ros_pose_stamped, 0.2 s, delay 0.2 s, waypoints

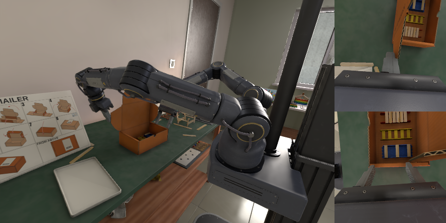R 513 -54 87, 4 47 -88, 100 -7 1, 74. L 652 221 156, -4 -43 -90, -100 8 1, 0. Base. Camera 31 728 461, 48 -82 -30, -85 -53 9
right_pose: {position: {x: 0.5127, y: -0.0544, z: 0.0865}, orientation: {x: -0.710, y: -0.661, z: -0.182, w: 0.162}}
right_gripper: {position: 0.0737}
left_pose: {position: {x: 0.6516, y: 0.2207, z: 0.1560}, orientation: {x: 0.662, y: -0.717, z: 0.146, w: 0.163}}
left_gripper: {position: 0.0000}
base: {forward: 0.0000, left: 0.0000, turn_left: 0.000}

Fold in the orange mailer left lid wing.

right_pose: {position: {x: 0.5118, y: -0.0519, z: 0.0773}, orientation: {x: -0.714, y: -0.657, z: -0.179, w: 0.162}}
left_pose: {position: {x: 0.6564, y: 0.2094, z: 0.1549}, orientation: {x: 0.659, y: -0.720, z: 0.145, w: 0.163}}
base: {forward: -0.0002, left: -0.0001, turn_left: -0.001}
